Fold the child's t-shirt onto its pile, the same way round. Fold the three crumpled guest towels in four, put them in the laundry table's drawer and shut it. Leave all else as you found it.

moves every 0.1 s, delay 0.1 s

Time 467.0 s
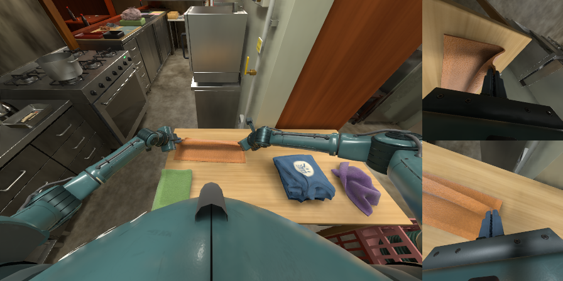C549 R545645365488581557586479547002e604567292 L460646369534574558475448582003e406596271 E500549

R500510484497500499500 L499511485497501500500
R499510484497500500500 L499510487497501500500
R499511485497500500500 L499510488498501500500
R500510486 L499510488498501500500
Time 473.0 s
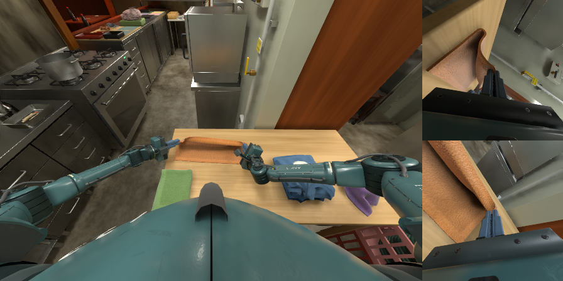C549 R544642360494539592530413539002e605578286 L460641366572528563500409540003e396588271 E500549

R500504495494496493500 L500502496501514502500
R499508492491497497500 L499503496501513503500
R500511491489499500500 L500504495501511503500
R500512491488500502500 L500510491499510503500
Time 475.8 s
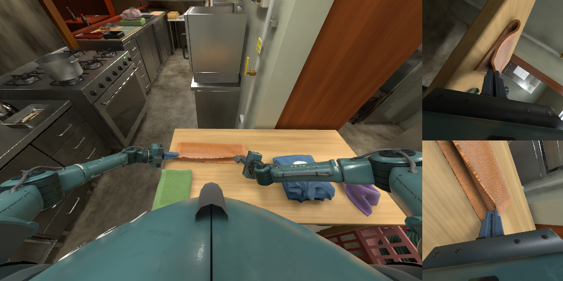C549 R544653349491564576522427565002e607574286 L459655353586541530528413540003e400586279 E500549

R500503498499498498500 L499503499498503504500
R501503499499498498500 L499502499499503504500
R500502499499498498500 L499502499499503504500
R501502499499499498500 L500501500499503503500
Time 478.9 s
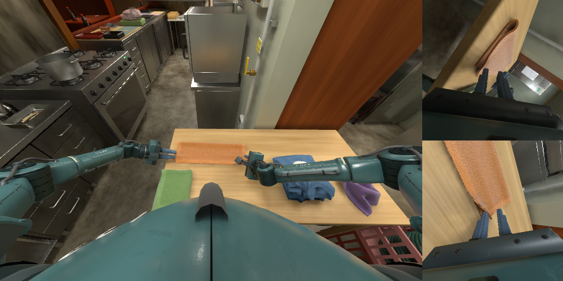C549 R545649345490566574516427567020e610571285 L455651352584549524537416541020e397580280 E500549

R501490492 L492491498
R501490493 L492491498
R501490494 L492491498
R501490495 L493492498
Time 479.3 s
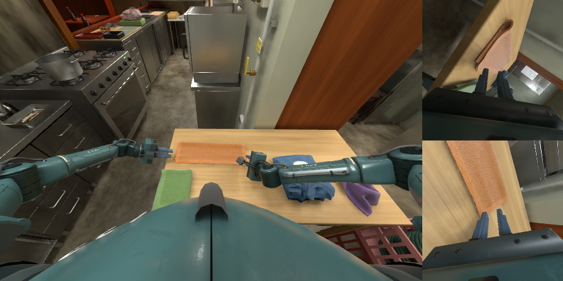C549 R546645342490566574516427567020e612569284 L452647351584549524537416541020e393577278 E500549

R501492496 L495493499
R500496497
L499499500
hold
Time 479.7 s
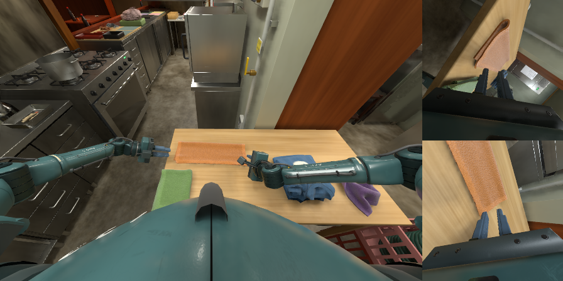C549 R546642341490566574516427567020e613567284 L450645351584548524537416541020e392576278 E500549

hold
R500498500499501501500 L500499500500497500500
R500496501498502503500 L500497500500494499503
R501494501498503503500 L500496499500492499500
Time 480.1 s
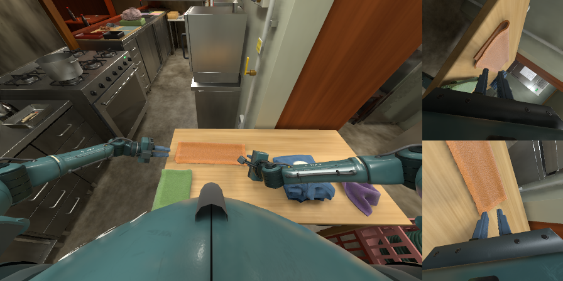C549 R546642341490567573519429568020e614567283 L450644351583548527534416543020e390575276 E500549

R501494500498503503500 L501496500499491499500
R501494500498503504500 L500496500499491499500
R501494501498503504503 L500495500500490498500
R501494501497503504500 L500495500500489498500
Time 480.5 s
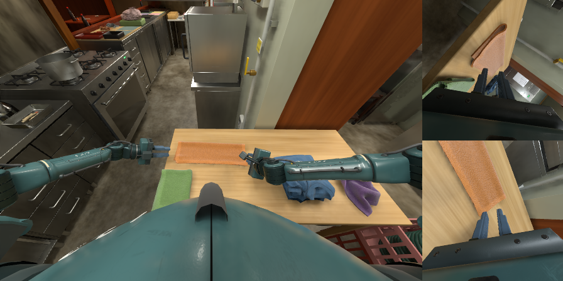C549 R546639341490569572526432569023e615565283 L450642351579547539526416548023e386574271 E500549

R501494501497503505500 L500495500499490498504
R501493501497504505500 L501494500499489498500
R501492501497504505500 L501494500499488499500
R501492501497504505500 L501494499499488498500
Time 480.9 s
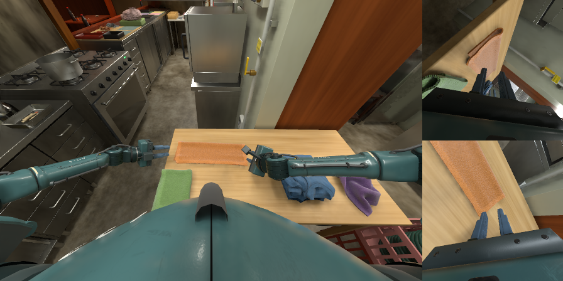C549 R547636342488571569535438570023e617563282 L451640351573545551515416553027e383574266 E500549

R501493500497504505503 L500493500500488498503
R502493501497504505500 L501493500500487498500
R502492502497504505500 L501492500499486498500
R501492501496504505500 L501492500499486498500
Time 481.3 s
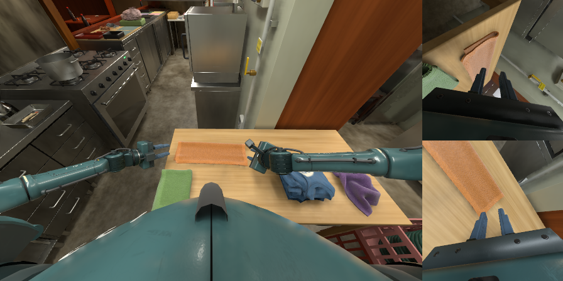C549 R548632342487574566544444570026e618561281 L451637351562544565502417555030e381575261 E500549

R501492501496504506500 L502492500500487498504
R502492501497504506500 L502492500500486498500
R502492502497504506503 L502491500499485498500
R502493502496504506500 L502491500499485497500
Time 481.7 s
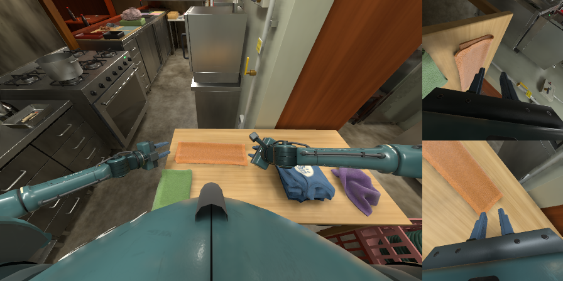C549 R548629343484576563553453570029e620558279 L451633351548543576487417555034e381580255 E500549

R502493502496505506500 L501491501499485497504e507518488
R502492502496505506500 L501490500499484498500
R502492502496505506500 L502490500499484498500
R502493502496505506500 L502490500499484497500
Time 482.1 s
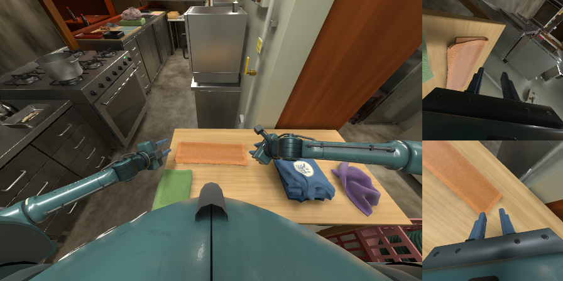C549 R549625343481578560562463569029e622556278 L452629351530543585471419551038e385587251 E500549

R503494502496505506500 L502489500498485497504
R503494502495505506500 L504488499493489496500
R502494502494505506500 L507487496488493493500
R502494502494504506500 L511486493486495492500
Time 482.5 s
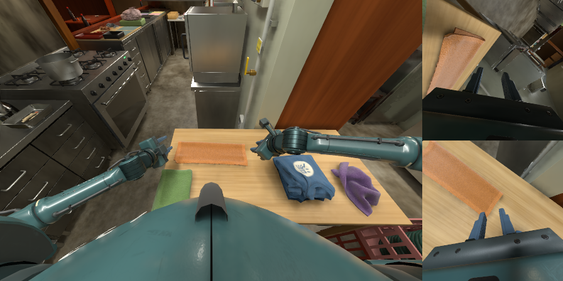C549 R550623344478581555570474566029e623554277 L454623350519550585456427553042e388590254 E500549

R502493502494504506503 L514485490486495492503
R502493502494505506500 L518484488486495492500
R503494502493505505500 L521484486486495492500
R503494503493504505500 L522484484485494492500
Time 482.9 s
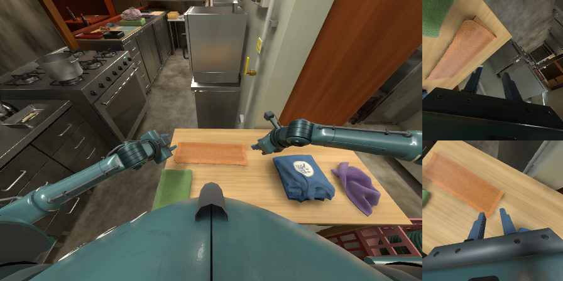C549 R551620345474584549577487563032e624551277 L461616344520565574443446562045e390589260 E500549

R503494503494504506500 L523485483485494492504
R503494503494505506500 L524486484486495492500
R502494503494504505500 L522489485487495493500
R501496502496502503500 L513494491492497495500
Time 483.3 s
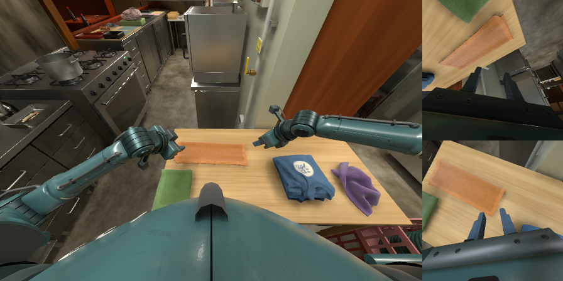C549 R552617346470585542581500558032e624550276 L472610337523577560433468567049e397592268 E500549

L504498497497499498500
hold
hold
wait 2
R501498501497502503500 L508498495494498496500
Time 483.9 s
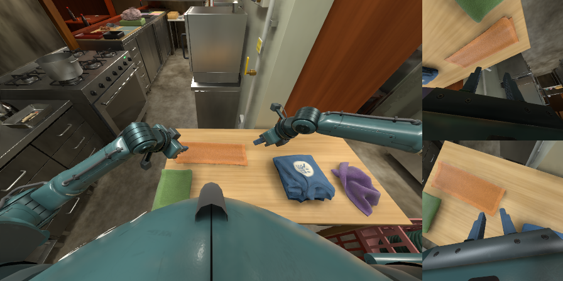C549 R553616347469586542581501558032e624549276 L473610336524578558431471567049e398592269 E500549

R503496502495504505500 L517495489488495493503
R504494504494505506500 L519495488489491491500
R503494504493505506503 L518497488492488490500
R502494504493505506500 L517498487494487489500
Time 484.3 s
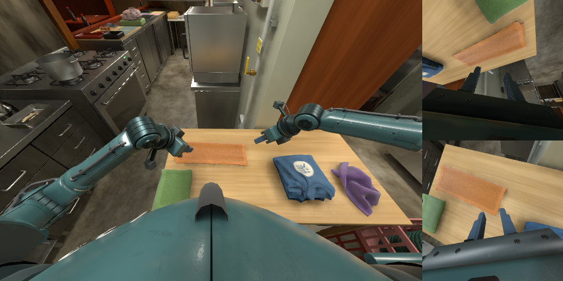C549 R554615348465586537584512552032e624549276 L479608332527582550423488562052e405596272 E500549

R503494504494505506500e500495501 L517498488495487489500
R503494504494504506500 L517499488494488489500
R503495504494504506500 L517498488494488490500
R503495504494504505500 L517498489494487490500
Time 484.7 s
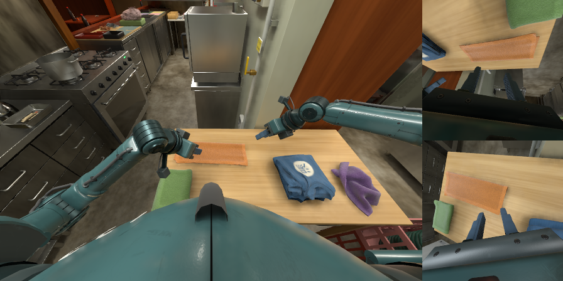C549 R555612350459586531586525545035e624547277 L487607327532582548412507546052e413601271 E500549

R503495504494505505500 L517499489495488490503
R503495504494505506500 L516499489495488490500
R503496504494504505500 L515499489495488490500
R503496505494504505500 L516499489495488490500
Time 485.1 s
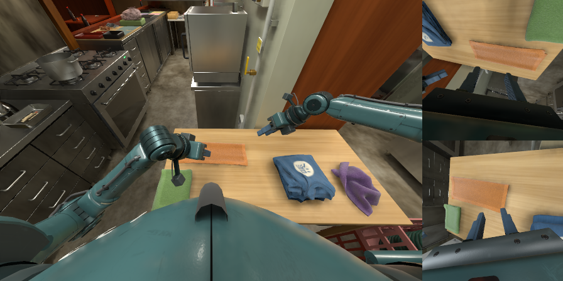C549 R556610351454585526586536536035e624548277 L494607322535581548407524527055e421607268 E500549

R503496505494504505500 L516499489495488490500
R504496504494504505500 L515499489495489491500
R504496504494504505503 L514499489495489491500
R503496505494504505500 L514499490495489491500e515507491
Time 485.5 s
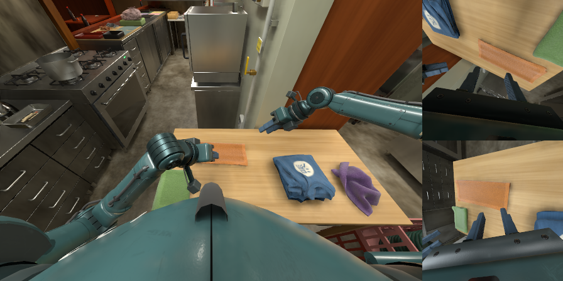C549 R558608353449583521585545527036e623548278 L501606317538579549408539508055e430612264 E500549

R502497504495504505500 L514499490495489491500
R502497504495504505500 L513499491495490491500
R503497504495504505500 L513499491495490491503
R503497505495504505500 L513499491496490491500
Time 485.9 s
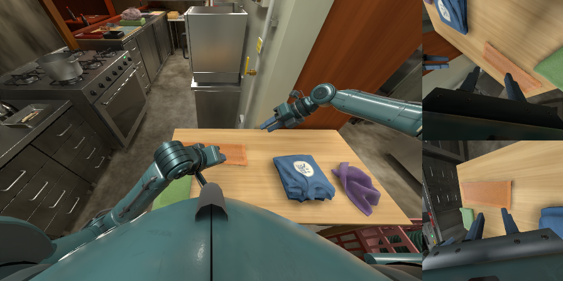C549 R559606355444581517582554517038e622550279 L507606313541577549415552489055e437615259 E500549

R503498504495503504500 L512500491496490492500
R503498504495503504500 L512500492496490492500
R503497505495504504500 L512499492496491492500
R503497504495504504500 L511499492496491493500
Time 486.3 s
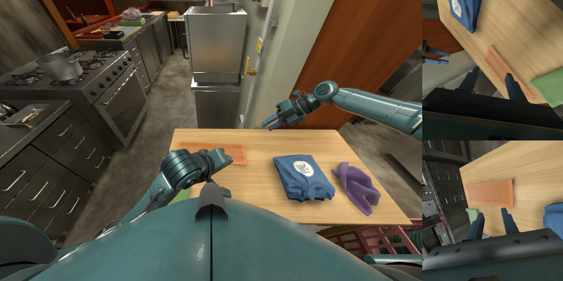C549 R561605357439578514579561509038e621551281 L513606309543575551425561473058e443617253 E500549

R503498504496503504500 L510500492496491493500
R503499504496503504500 L510500493496492493500e505501495
R502499504496503504500 L510500494496493493500e499499503
R502499504496503503500 L509500494497493494500e498499503
